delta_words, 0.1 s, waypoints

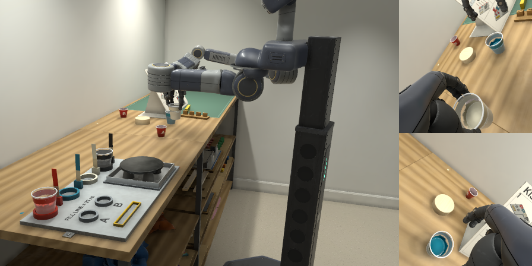R -113 366 1931, 1 100 0, -98 1 22, 84, tips 15 -3 124, 24 96 126, 7 96 125, -10 40 66, -21 39 60. L -97 380 1669, 0 100 1, 66 1 -75, 50, tips 15 -10 124, 23 -76 125, 6 -76 125, -10 -42 57, -22 -42 51. Base. Camera 538, 1 29 96, 100 -4 0

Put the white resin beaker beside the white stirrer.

R left 20 near 2 tipaway 0 open 1t500500500i500500500m500500500r500501499l500500500 L left 20 up 20 near 70 tipaway 0 close 14t501488499i499505499m500507498r500500499l500500500 B500500500
